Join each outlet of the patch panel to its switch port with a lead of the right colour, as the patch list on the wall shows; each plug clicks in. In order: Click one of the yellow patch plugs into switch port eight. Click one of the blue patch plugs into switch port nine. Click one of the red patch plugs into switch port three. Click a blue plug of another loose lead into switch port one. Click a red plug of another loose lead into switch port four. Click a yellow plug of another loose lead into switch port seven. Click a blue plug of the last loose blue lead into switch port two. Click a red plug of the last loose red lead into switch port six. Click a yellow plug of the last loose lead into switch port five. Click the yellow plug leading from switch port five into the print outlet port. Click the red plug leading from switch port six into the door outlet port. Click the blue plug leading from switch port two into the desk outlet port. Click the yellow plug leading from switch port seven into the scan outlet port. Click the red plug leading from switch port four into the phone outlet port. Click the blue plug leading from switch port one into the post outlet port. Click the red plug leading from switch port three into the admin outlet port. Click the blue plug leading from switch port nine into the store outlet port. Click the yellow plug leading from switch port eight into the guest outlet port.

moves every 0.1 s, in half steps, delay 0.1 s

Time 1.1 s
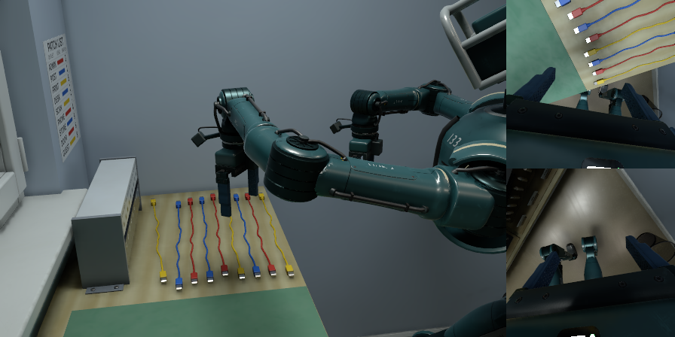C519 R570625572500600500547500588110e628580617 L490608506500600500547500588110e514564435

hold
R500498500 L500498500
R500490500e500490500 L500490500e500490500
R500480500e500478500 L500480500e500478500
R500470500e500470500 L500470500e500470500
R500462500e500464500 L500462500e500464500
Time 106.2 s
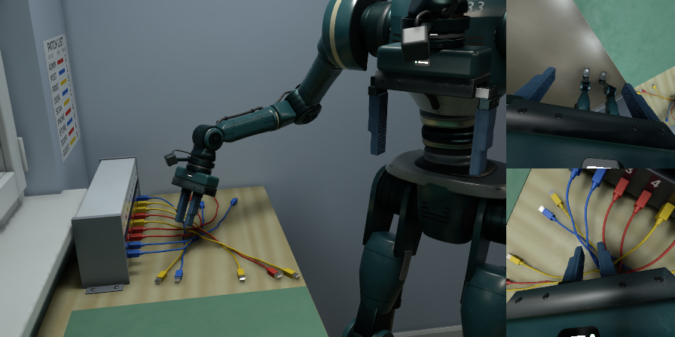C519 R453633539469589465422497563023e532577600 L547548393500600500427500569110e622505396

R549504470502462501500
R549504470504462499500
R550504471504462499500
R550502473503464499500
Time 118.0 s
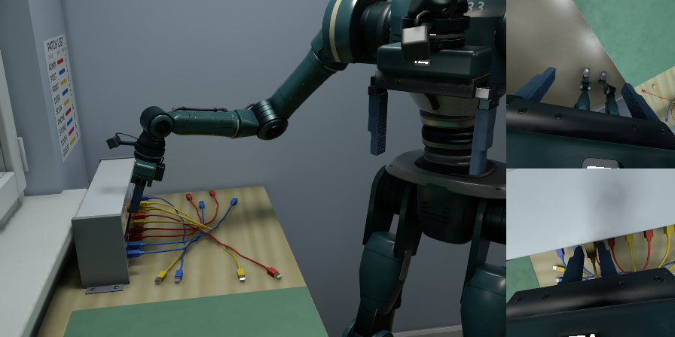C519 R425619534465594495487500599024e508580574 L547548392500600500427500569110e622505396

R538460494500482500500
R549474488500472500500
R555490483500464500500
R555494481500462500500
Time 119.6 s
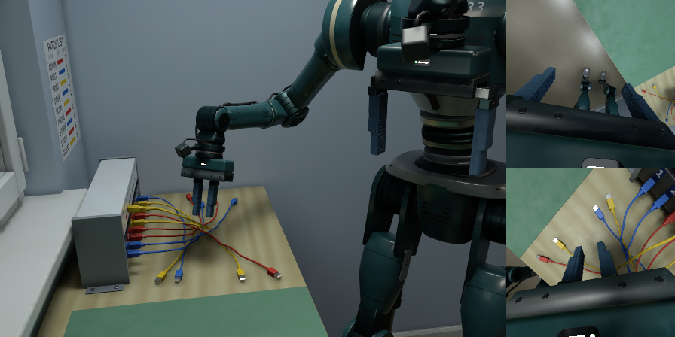C519 R467620519485594469410500543024e523578594 L547548393500600500427500569110e622505396

R551524482500462500500
R551524482500462500500
R551524482500462500500e506500500
R552524480500462500500
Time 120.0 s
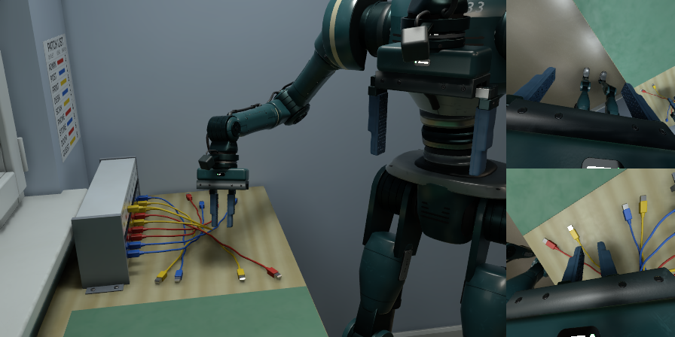C519 R479626515495594466401499512024e524576596 L547548392500600500427500569110e622505396

R552524480500462500500
R551524482500462500500
R550524484498462499500
R553524483498462499500
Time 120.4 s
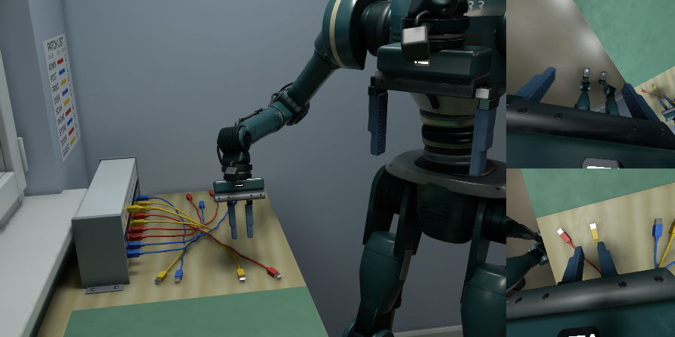C519 R489631511503594466401499487024e524576596 L547549392500600500427500569110e622505396

R551524482500462500500
R550524484500462500500
R543520487500466500500
R534516489500474500500
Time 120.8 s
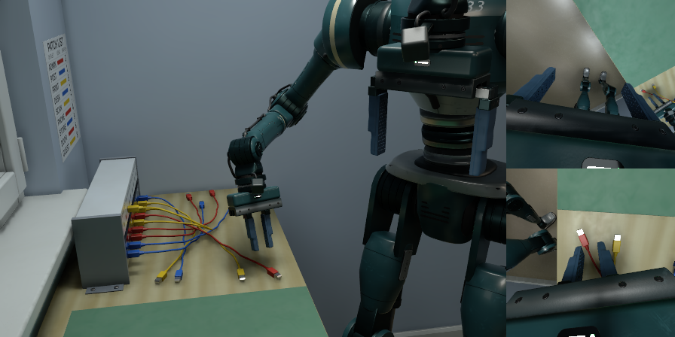C519 R501637508514594469410499456024e523577594 L547549392500600500427500569110e622505396

R522510493500486500500
R510504497500494500500
hold
hold
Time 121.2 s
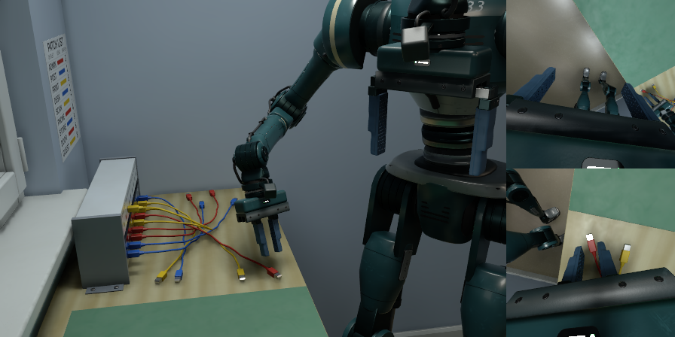C519 R505638506517594470415499448024e522578593 L547548392500600500427500569110e622505396

R500526500500498500500
R500552500500496500500
R502556501e515520486
R502544501
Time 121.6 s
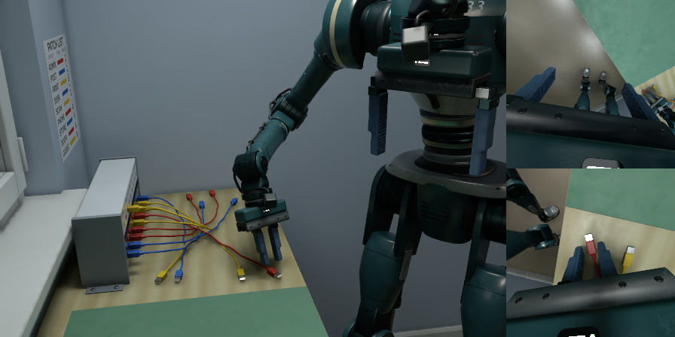C519 R505645506517594471416499446024e523579591 L547548392500600500427500569110e622505396

R502528501
R498514499
hold
R500502500
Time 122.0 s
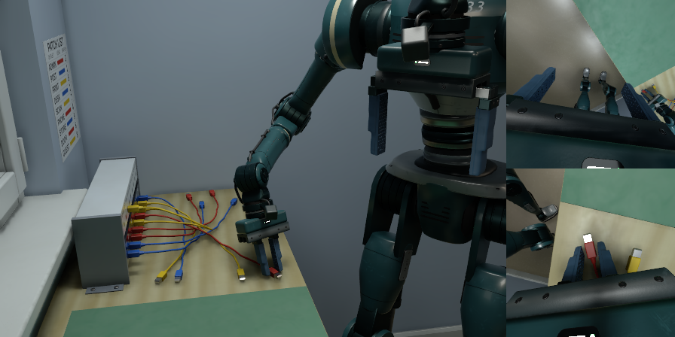C519 R505651506517594470416499446024e525582590 L547548392500600500427500569110e622505396

R500500500500500500476
hold
hold
hold
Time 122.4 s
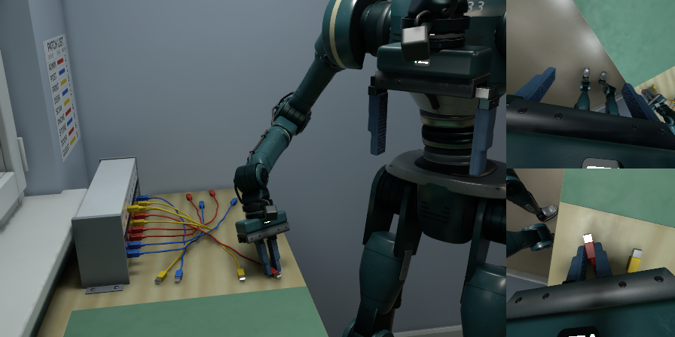C519 R505651506517594470416499446015e525582590 L547548392500600500427500569110e622505396

hold
hold
R499478502500512500500
R497458508500524500500
R491458525500532500500
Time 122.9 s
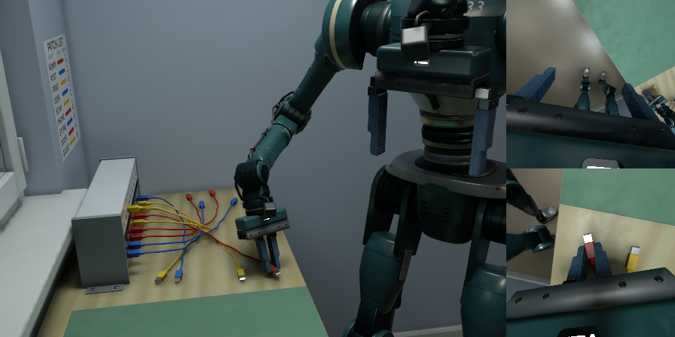C519 R504648507515594469413498451014e525581590 L547549392500600500427500569110e622505396

R484468541500538500500
R477478553501540498500e533476545
R477486560501538498500
R476490562500538500500
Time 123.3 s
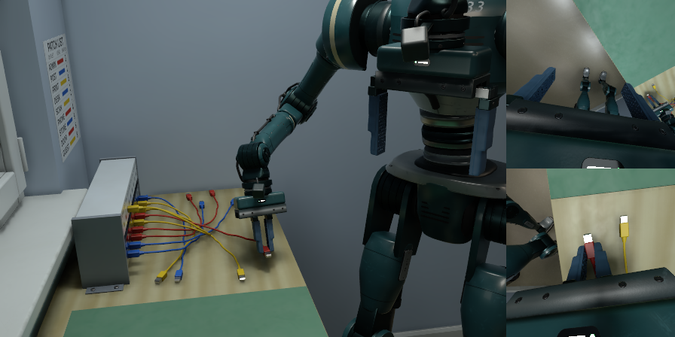C519 R501641516507594466403499477014e530576599 L547548393500600500427500569110e622505396

R476490563502538501500
R476488563502538501500
R476488563502538501500
R476490563500540500500
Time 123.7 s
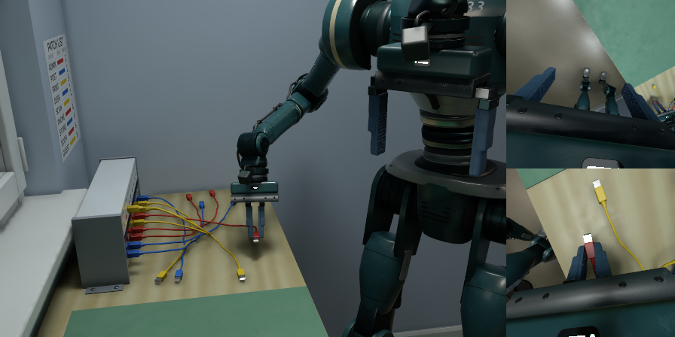C519 R496638529497594466400499505014e538571608 L547548392500600500427500569110e622505396

R476490563500540500500e553490517
R474488563500538500500
R474488561502538501500
R472486560502538501500
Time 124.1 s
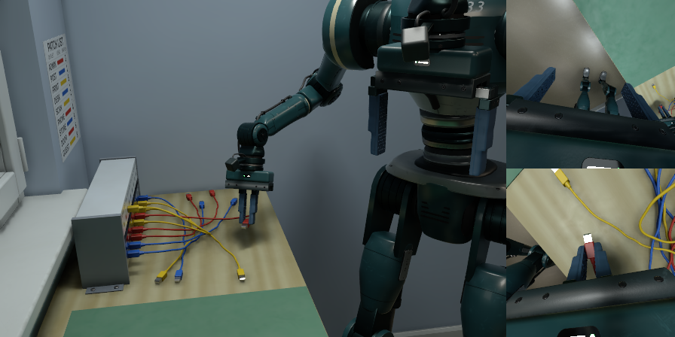C519 R491636541489594467405500531014e549568612 L547548392500600500427500569110e622505396

R471482558500538500500
R466480554500538500500
R461476550500540500500
R459472545500540500500
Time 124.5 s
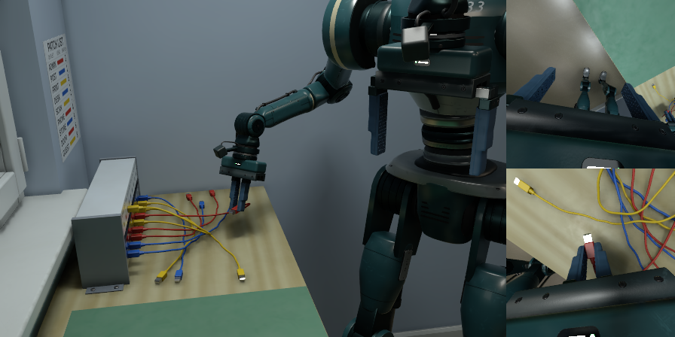C519 R484632554480594471417500556014e556566613 L547548392500600500427500569110e622505396

R458470542502538501500
R458470542502538501500
R456470542500538500500
R456470542500538500500
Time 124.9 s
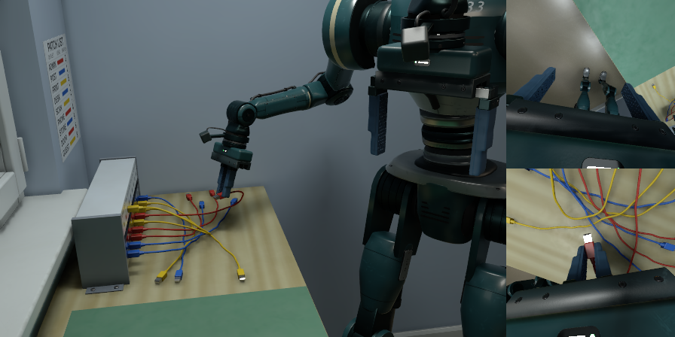C519 R474625564472594479440500580014e556567612 L547548392500600500427500569110e622505396

R455468544500538500500
R457468544500538500500
R455468544500538500500
R442472545502538501500
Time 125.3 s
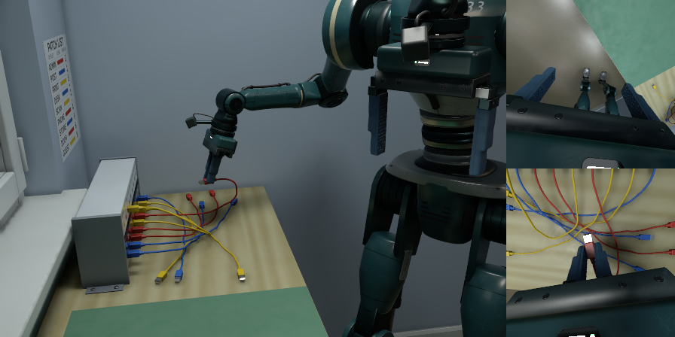C519 R465618574468594487465501594014e553569611 L547548392500600500427500569110e622505396

R425478546502534501500
R408488540500522500500
R399500534500512500500
R395508529
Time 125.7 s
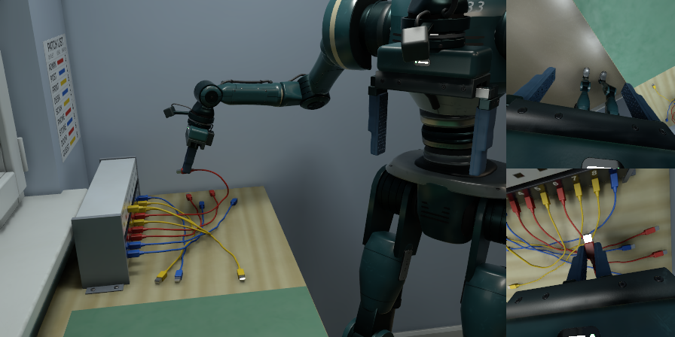C519 R447614583466594494486501599014e541570609 L547548392500600500427500569110e622505396

R397514521
R418520511
R442520507
R470514502
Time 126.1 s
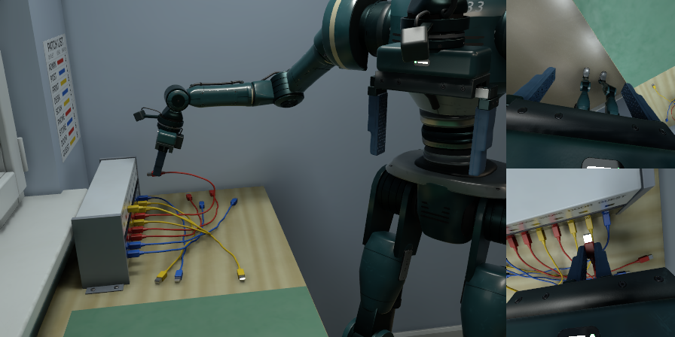C519 R428617587466594495487501599014e522566604 L547549392500600500427500569110e622505396

hold
hold
hold
hold
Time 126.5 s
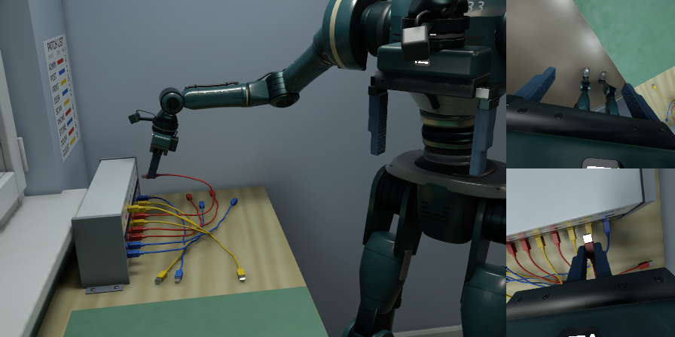C519 R425618587465594495487500599014e519566603 L547548392500600500427500569110e622505396

hold
R492502497
R483504494499500502500
R481504493
R484502497
R484502498
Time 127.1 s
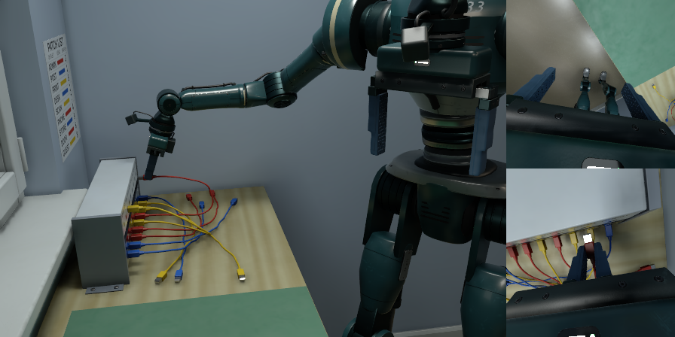C519 R423619586465593495487501599014e517566601 L547548392500600500427500569110e622505396

R480500495
R480502495
R478500496
R477500494
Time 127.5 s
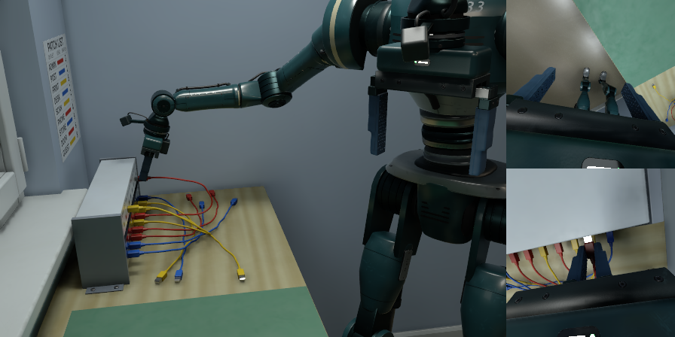C519 R419619586465594495487500599014e513565599 L547548393500600500427500569110e622505396

R474500495
hold
hold
hold
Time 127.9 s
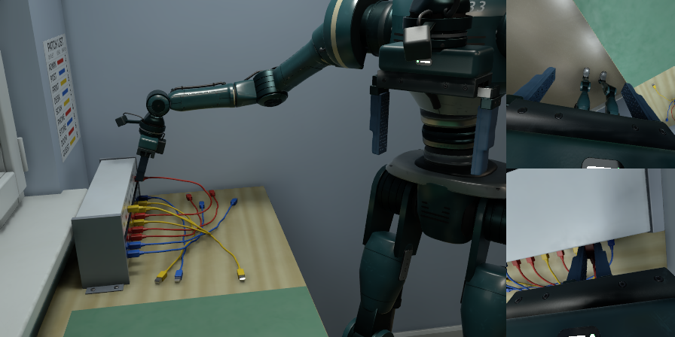C519 R417619586466594496488500599014e510564598 L548548393499600500427500569110e622505396

hold
R492500497
R501500498
R503500499
hold
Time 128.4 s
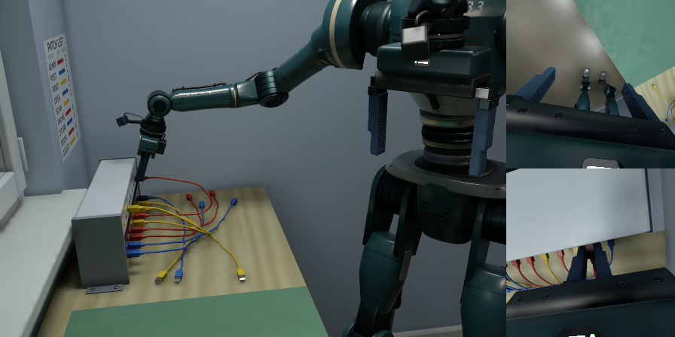C519 R417619586465594495487500599014e511564598 L547549393500600500427500569110e622505396

hold
hold
R503500499498500499510
hold
hold
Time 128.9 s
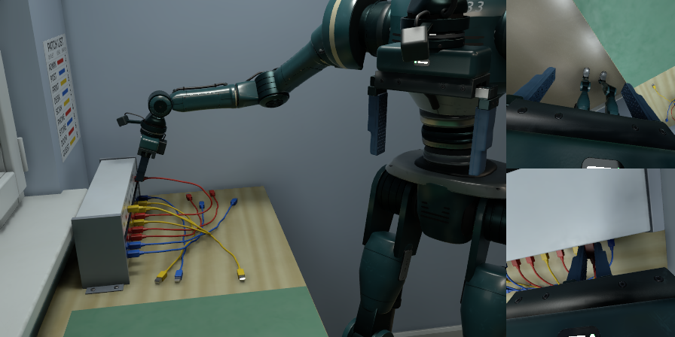C519 R417619586464593495487500599014e512565598 L547548392500600500427500569110e622505396

hold
R508488503500502500500
R521466507500508500500
R536460513502516501500
